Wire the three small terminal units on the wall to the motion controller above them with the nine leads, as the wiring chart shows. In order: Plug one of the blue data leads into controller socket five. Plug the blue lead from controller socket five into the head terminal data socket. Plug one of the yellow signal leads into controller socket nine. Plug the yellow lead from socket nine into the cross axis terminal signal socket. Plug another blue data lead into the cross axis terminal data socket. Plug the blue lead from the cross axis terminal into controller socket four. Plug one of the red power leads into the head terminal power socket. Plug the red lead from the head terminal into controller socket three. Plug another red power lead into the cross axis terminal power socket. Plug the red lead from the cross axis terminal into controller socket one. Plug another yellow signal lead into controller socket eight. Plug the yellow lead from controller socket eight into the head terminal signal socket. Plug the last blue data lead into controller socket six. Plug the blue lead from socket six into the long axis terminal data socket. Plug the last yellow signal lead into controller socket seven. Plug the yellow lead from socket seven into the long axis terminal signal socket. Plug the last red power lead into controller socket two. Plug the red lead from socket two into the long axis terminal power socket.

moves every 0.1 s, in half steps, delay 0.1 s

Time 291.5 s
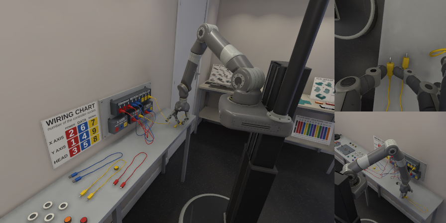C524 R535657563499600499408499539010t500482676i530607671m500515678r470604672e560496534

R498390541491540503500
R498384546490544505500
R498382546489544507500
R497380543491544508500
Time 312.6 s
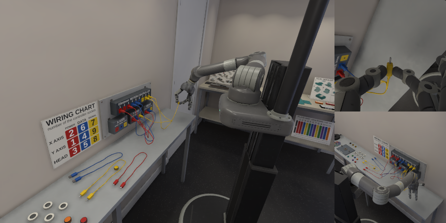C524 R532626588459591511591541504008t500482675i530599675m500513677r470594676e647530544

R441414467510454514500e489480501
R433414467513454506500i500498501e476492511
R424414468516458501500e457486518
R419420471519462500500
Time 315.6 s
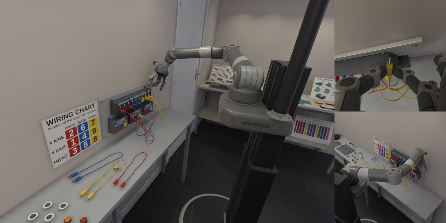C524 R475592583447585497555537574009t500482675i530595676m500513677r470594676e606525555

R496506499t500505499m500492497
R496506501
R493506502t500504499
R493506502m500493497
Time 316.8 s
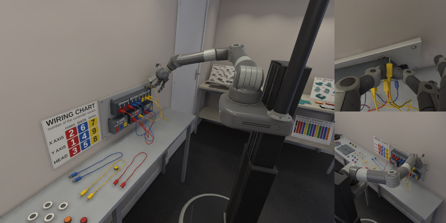C524 R473596583433572515556536575009t500481675i530595676m500513677r470594676e613524554

R499506496511508518500e518498497
R501506496511508518500e525522501
R502506494513508519500
R499506496514510521500e539608508
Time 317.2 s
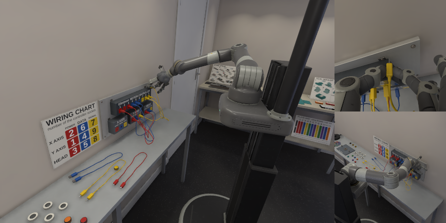C524 R473597582425561526555537574009t500481675i530595676m500513677r470594676e618523553

R498504499516512524500e537616503
R499506497519512525500
R499506497519514527500e527636487
R498502499513510519500
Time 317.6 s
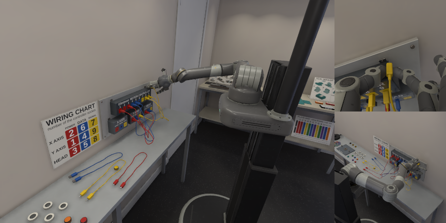C524 R473597582419543539555537575009t500481675i530595676m500513677r470594676e626548554

R498502499506504508500
hold
hold
R500500500
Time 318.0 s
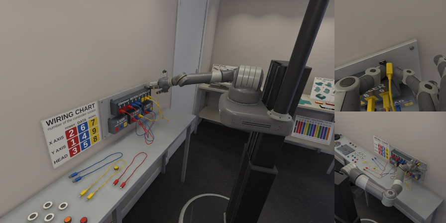C524 R473597582417537543555537575009t500481675i530595676m500513677r470594676e628559552

Rt500507497i500501499m500491497r500503499
R508494496t500516493i500506497m500477490r500507497
R520488489t500526487m500463479
R539486483t500529485i500502499m500458474r500502499
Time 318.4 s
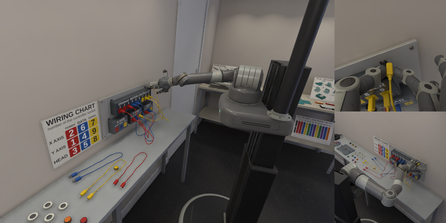C524 R474596581417537543555537575007t500482675i530598675m500513677r470598674e629558552

R553488477499498497500i500498501r500498501
R571504474497496495500i500497501r500496502
R582524471498494493500i500497501r500496502
R572530476498494493500i500497501e558452474
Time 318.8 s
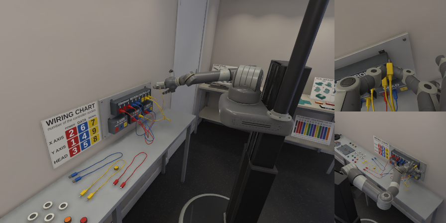C524 R488596576418539541555537575006t500483674i530598675m500512677r470597675e640554548

R553524483497496495500e529408488
R544524486497496495500e502382494
R544524486495496494500e494384492
R557540486494494492500e492398487
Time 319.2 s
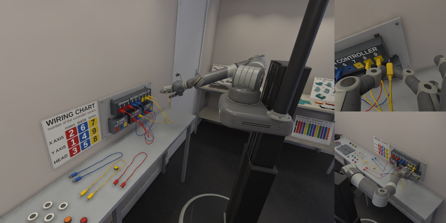C524 R499602572418542539554536576006t500483674i530596676m500512677r470596676e648537544

R565562487495492488500e492418487
R549580498494490486500e488468498
R521592515494490486500e478514516
R492594527493490487500e457534531
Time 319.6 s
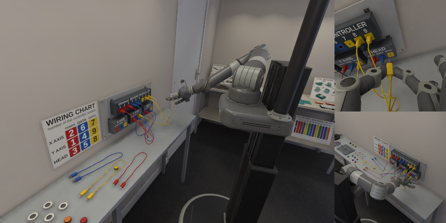C524 R512617570420551531552535578006t500483674i530596676m500512677r470596676e647522542

R471586533495492488500e441536536
R452562533497494491500
R438534531
R436522524
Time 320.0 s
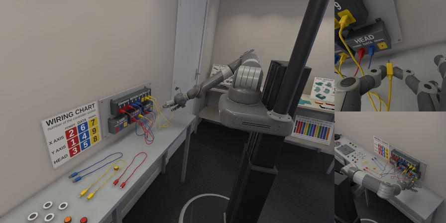C524 R504634577421557525550534580006t500483674i530596676m500512677r470596676e636531549

R438520512
R446520498
R457522489
R469518486
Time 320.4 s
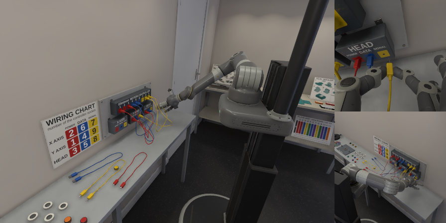C524 R491639579422557524550534580006t500483674i530596676m500512677r470596676e622536555

R477514487i500499501m500458473r500499501
R488508492
R495502496
R500500500
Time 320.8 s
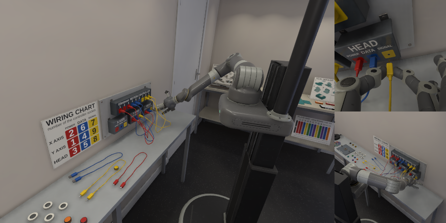C524 R486642577422557525550534580006t500483674i530595676m500512677r470595676e616538556

hold
hold
hold
hold
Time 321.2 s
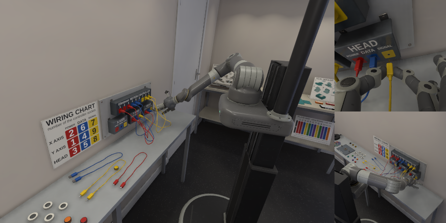C524 R486642577422557525550534580006t500483674i530595677m500512677r470595677e616538556

hold
hold
hold
R498500499503502503500
R496502501505504506500
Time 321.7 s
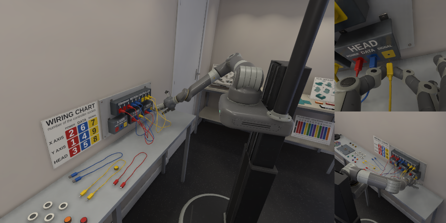C524 R486642577422557525550534580006t500483674i530595677m500512677r470595677e616538556

R496502501504504508500
R496502501504504508500
R496502499504504508500
R496502499504504508500
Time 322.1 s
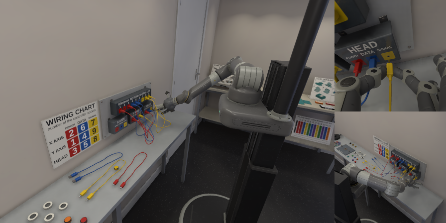C524 R485642577420553529551533579006t500483674i530595677m500512677r470595677e619545556

R496502501504504508500
R494502500505502506500
R493502502503502505500
R491500503
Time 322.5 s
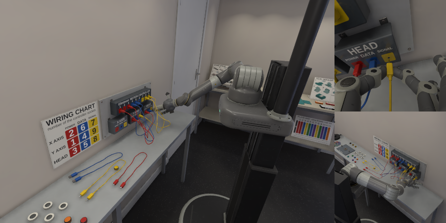C524 R484642577418548532551534579006t500483674i530595677m500512677r470595677e621552555

R490500505
R490500505
R490500505
R487500507
